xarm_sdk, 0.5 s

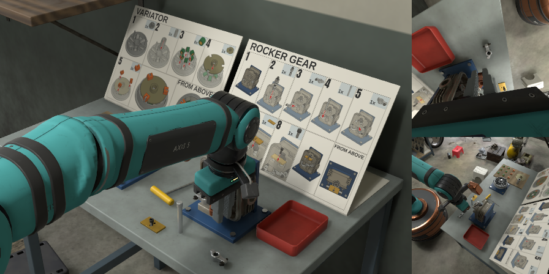R 688 107 94, 9 13 -99, -98 17 -7, 11. Camera -2 -428 756, 67 56 -49, 64 -77 0
arm.set_servo_cartesian([688.1, 106.6, 94.4, -175.9, 8.1, -99.4])
arm.set_gripper_position(88)

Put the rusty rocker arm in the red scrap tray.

arm.set_servo_cartesian([753.9, 41.7, 83.2, -174.5, 15.7, -142.0])
arm.set_gripper_position(1)
